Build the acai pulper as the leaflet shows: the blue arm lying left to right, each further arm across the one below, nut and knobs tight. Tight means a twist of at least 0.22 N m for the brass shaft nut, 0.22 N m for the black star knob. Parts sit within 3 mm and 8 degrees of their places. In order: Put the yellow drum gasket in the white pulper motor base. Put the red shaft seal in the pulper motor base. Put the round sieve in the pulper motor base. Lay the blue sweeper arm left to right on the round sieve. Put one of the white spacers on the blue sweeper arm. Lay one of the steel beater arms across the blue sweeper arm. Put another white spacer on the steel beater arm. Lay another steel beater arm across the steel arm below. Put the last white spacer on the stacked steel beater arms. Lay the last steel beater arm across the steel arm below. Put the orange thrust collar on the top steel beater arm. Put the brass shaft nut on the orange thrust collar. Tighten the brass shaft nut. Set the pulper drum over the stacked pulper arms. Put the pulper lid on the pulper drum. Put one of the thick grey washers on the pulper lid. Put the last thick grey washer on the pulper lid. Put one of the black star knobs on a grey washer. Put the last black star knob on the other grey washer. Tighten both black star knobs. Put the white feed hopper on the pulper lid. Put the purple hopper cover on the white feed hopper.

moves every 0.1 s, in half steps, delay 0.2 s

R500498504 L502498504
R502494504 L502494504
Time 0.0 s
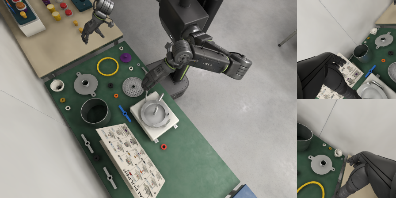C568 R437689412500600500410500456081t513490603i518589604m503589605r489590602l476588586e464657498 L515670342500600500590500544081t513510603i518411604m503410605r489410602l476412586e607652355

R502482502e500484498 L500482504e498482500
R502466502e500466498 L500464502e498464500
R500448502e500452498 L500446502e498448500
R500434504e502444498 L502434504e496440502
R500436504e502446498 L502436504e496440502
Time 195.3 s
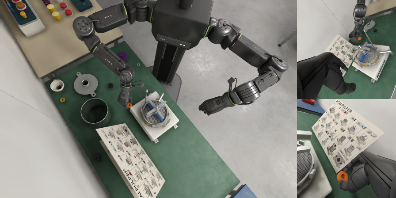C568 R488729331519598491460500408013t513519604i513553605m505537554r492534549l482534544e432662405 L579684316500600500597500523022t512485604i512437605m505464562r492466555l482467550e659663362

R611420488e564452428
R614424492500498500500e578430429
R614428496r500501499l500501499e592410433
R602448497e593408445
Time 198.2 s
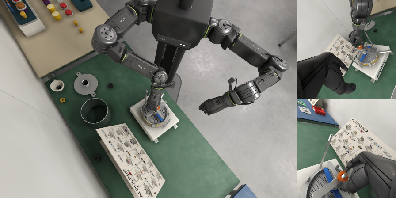C568 R525717326519598492461500408016t512517604i513555605m505537555r492536549l482534544e461646377 L580685316500600500597500523022t512485604i512437605m505464562r492466555l482467550e659662362

Rt500492500i500509500m500500504l500499502
Rt500495500m500500505r500500502l500498503
Rt500500501m500500505r500498503
Rt500502500m500500504r500498503l501499502
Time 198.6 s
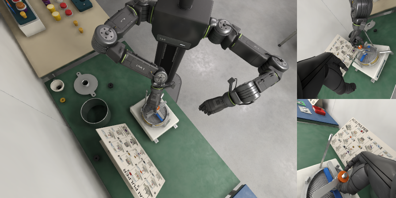C568 R525718326519598492461500408026t512511604i513563605m505537557r492536550l482534546e461646377 L580685316500600500597500523022t512485604i512437605m505464562r492466555l482467550e659662362

Ri500501500r500498503l500500501
R496496504r500500502l500500502
R486482505t500501500m500500501r500500502
R470466507502502500500e480474520
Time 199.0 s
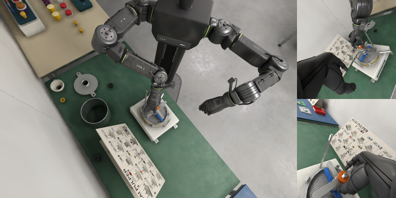C568 R525717326519598492461500408026t513512604i513565605m505537562r492533554l482532548e461646378 L580685316500600500597500523022t512485604i512437605m505464562r492466555l482467550e659662362

R437464514e453470540
R403472519502502502500e433478558
R380486523502504504500e418492572
R368496524502506504500e417498580
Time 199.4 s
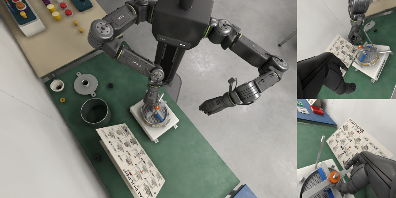C568 R519713327519598492460500408025t513513604i513565605m505537562r492534555l482532550e457643381 L580685316500600500597500523022t512485604i512437605m505464562r492466555l482467550e659662362

R366500524502506504500e421502585
R366502526503506506500e428504589
R366504526503508506500e436508590
R366504526503508506500e440518592
